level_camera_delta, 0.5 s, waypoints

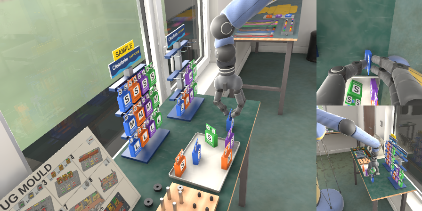R 236 606 923, 8 99 -6, 88 -10 -46, 10, tips 0 -17 176, 15 15 178, -15 15 178. Base. Camera 692, -6 50 86, 99 13 0

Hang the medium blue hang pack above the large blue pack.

R504475498499504504539t500477500i500523500m500523500 B500500499
